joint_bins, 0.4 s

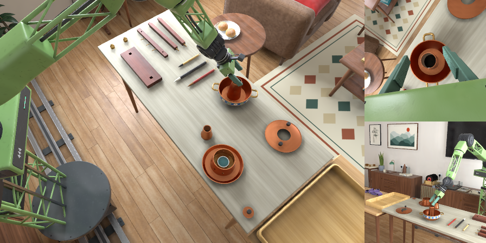R joints -16 65 88 -105 21 -46, 1062 199 162, 59 -19 -79, -31 -95 0, 80. Torso joints 866. Camera 677 -482 1109, 7 47 -88, 98 -21 -3

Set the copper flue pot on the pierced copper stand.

128 131 127 123 128 133 196 128
